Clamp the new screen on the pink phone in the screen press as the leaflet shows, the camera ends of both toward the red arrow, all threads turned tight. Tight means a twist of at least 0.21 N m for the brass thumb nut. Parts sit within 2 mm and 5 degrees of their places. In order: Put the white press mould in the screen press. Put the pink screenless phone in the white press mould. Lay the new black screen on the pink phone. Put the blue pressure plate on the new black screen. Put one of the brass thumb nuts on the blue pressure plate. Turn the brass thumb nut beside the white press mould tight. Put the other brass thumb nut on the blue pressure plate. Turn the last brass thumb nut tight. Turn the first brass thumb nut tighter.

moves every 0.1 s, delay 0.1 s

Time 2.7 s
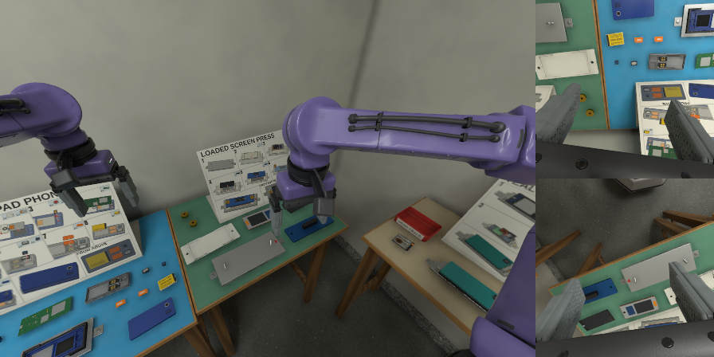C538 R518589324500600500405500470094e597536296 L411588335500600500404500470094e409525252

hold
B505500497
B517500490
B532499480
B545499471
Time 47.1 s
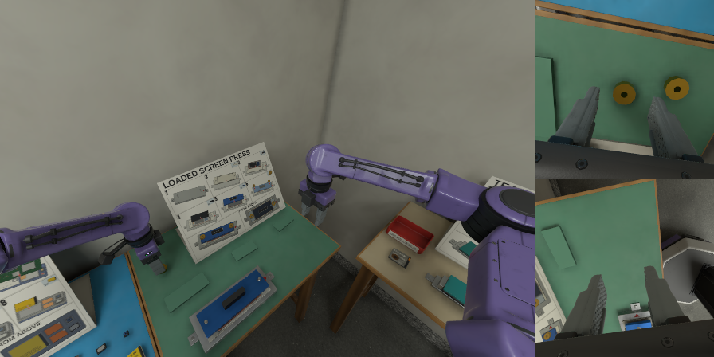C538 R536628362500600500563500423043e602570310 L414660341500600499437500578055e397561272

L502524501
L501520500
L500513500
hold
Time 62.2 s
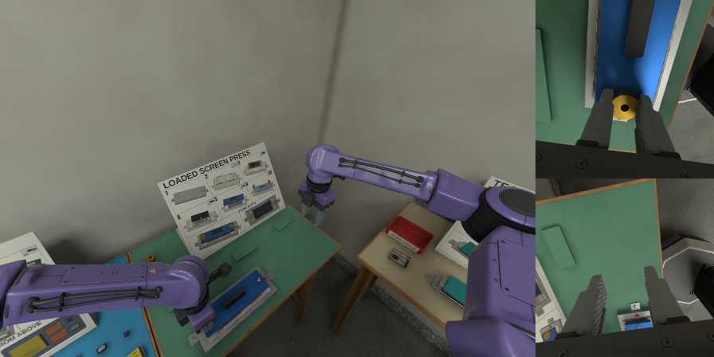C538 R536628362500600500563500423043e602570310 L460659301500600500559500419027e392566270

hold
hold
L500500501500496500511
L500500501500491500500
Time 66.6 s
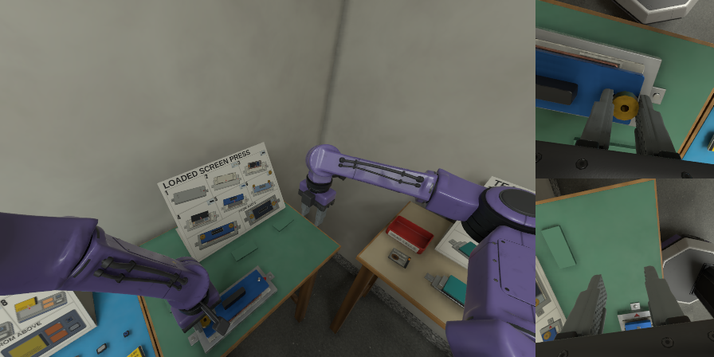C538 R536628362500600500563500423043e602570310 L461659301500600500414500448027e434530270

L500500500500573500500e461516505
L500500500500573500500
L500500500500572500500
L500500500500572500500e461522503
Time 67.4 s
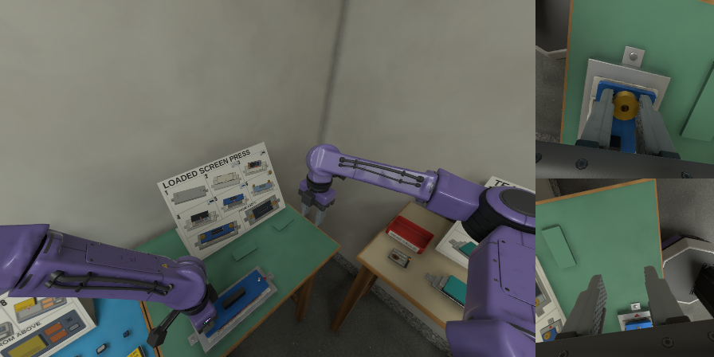C538 R536628362500600500563500423043e602570310 L461659301500600500448500586027e412542272

L500500500500573500500
L500500500500573500500e476525500
L500500500499573500500
L500500500499573500500e479525499
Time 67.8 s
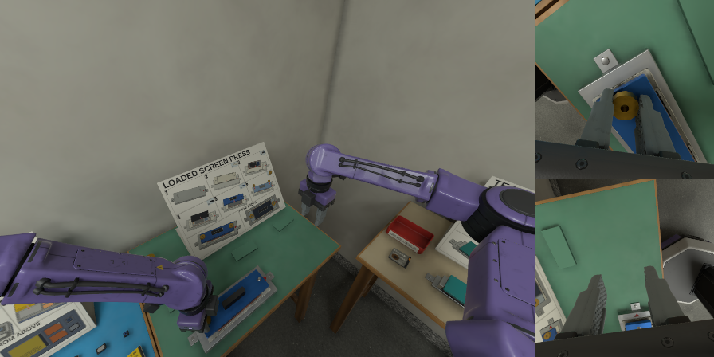C538 R536628362500600500563500423043e602570310 L461659301500600500524500597027e404549272

L500500500499573500500
L500500500500573500500
L500500500500573500500e485522498
L500500500500573500500
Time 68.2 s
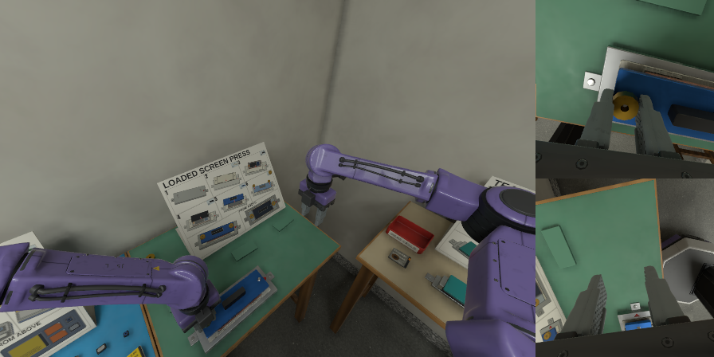C538 R536628362500600500563500423043e602570310 L461659301500600500586500552027e398556271

L500500500500573500500e487522498
L500500500500573500500
L500500500500573500500e490521498
L500500500500571500500
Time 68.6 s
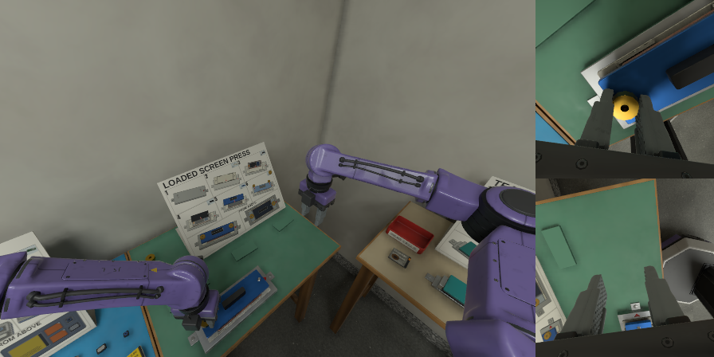C538 R536628362500600500563500423043e602570310 L461659301500600500597500476027e394562270

L500500500500560500500
L500500500500546500500
L500500500500528500500
L500500500500515500500
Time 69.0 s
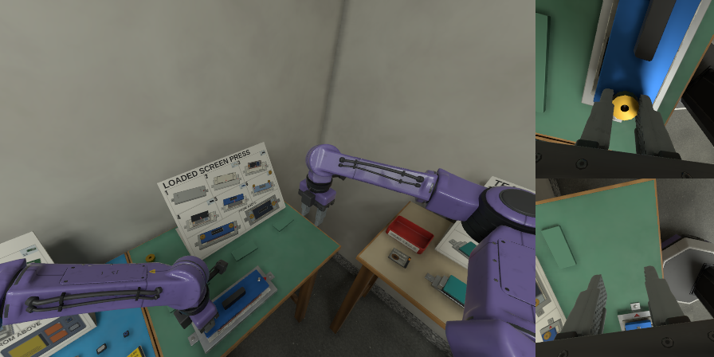C538 R536628362500600500563500423043e602570310 L461659301500600500565500424027e393566270

hold
hold
hold
hold
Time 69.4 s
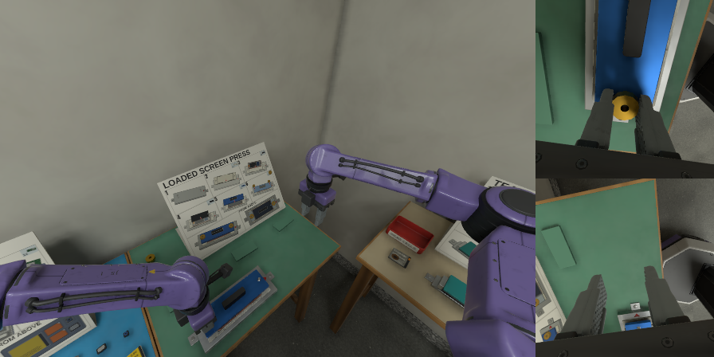C538 R536628362500600500563500423043e602570310 L461659301500600500558500419027e393566270

L500500500500496500511
L500500500500491500500e500501500
L500500500500480500500
L500500500500468500500
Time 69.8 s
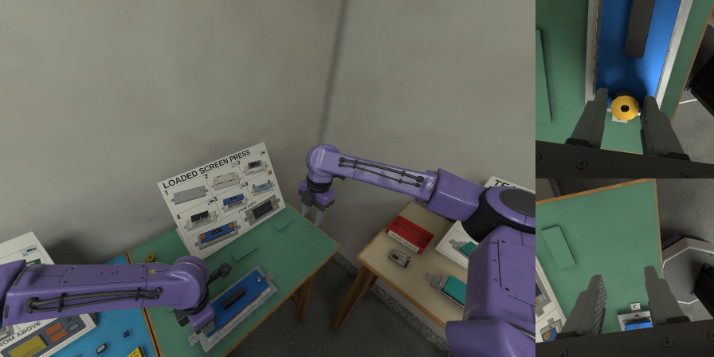C538 R536628362500600500563500423043e602570310 L461659301500600500565500424038e393566270

L500500500500453500500e505490502
L500500500500442500500
L500500500500434500500e508485502
L500500500500430500500
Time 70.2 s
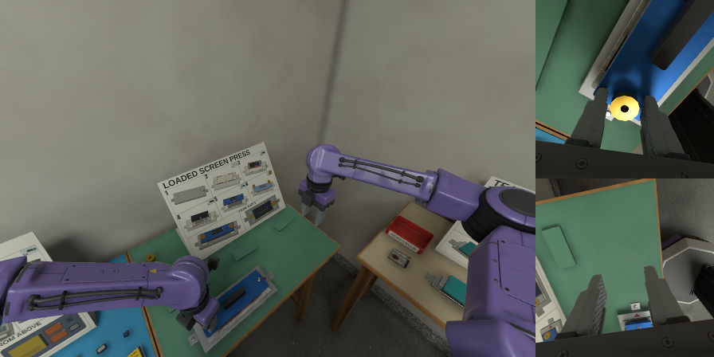C538 R536628362500600500563500423043e602570310 L461659301500600500595500469038e395562271

L500500500500428500500e510483502
L500500500500428500500
L500500500500428500500
L499500500500428500500e514480502
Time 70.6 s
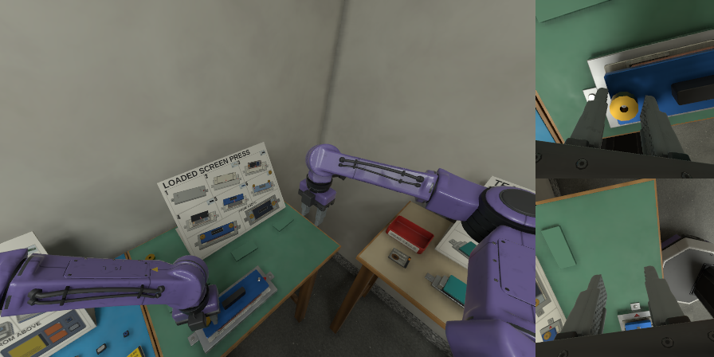C538 R536628362500600500563500423043e602570310 L461659301500600500590500544038e398556271

L500499500500428500500
L500499500500428500500e515480501
L500500500500428500500
L500500500500428500500
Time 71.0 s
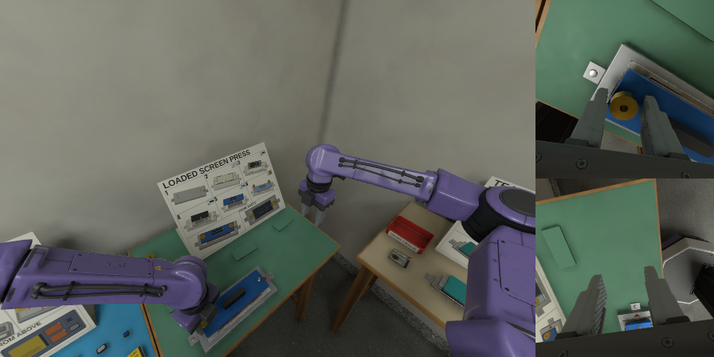C538 R536628362500600500563500423043e602570310 L461659301500600500533500594038e403550272

L500500500500428500500e523478501
L499500500500428500500
L499500500500428500500
L500499500500428500500e528478499
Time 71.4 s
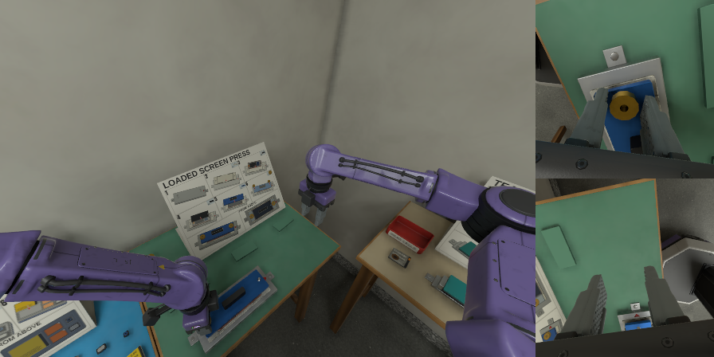C538 R536628362500600500563500423043e602570310 L461659301500600500458500591038e411543272

L500499500500428500500
L500499500500428500500
L499500500500428500500
L500500500500428500500e535482497
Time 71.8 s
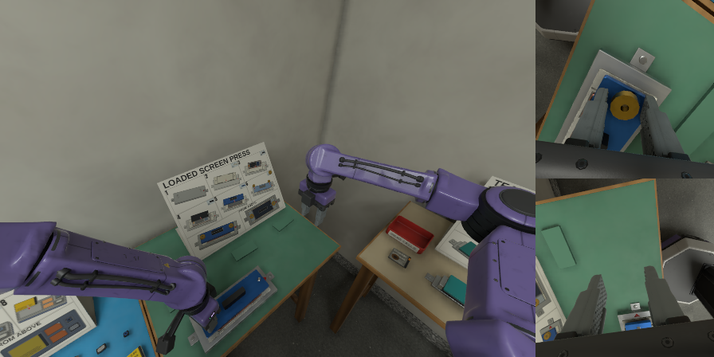C538 R536628362500600500563500423043e602570310 L461659301500600500406500535038e422536271

L500500500500428500500
L500500500500428500500
L499499500500428500500
L499499500501428500500
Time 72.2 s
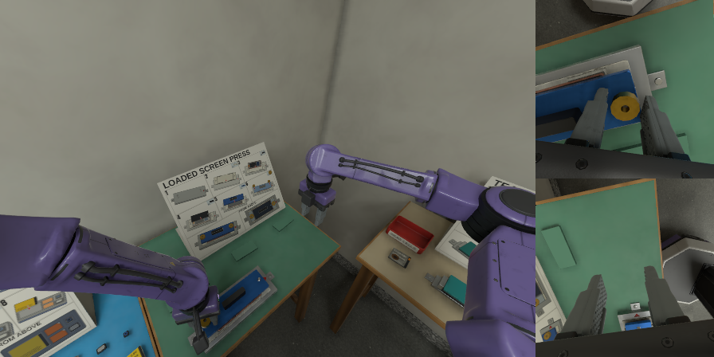C538 R536628362500600500563500423043e602570310 L461659301500600500409500460038e433531270

L499500500501428500500e531492494
L500500500501430500500
L500500501500441500500
L500500501500455500500
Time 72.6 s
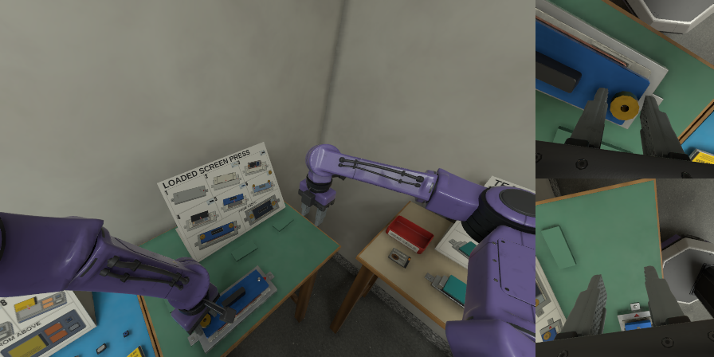C538 R536628362500600500563500423043e602570310 L460659301500600500461500408038e443529268

L500500501500473500500
L500500500500488500482
L500500499500508500500
L500499501501525499500
